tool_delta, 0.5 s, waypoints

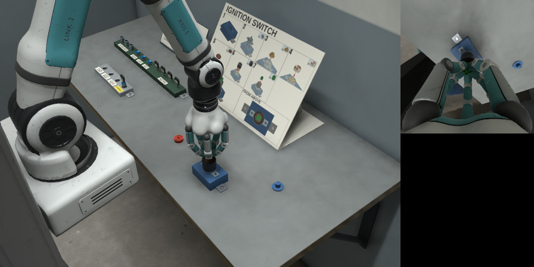R -28 792 848, -1 100 0, 58 1 -82, 9, tips 0 -13 146, 12 -3 145, 6 11 145, -5 10 146, -11 -3 146. Base. Camera 891, -4 65 76, 100 6 0

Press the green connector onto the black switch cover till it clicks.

R500502511502500498533t500537467i456512450m479463458r520459453l546511447 B500500500
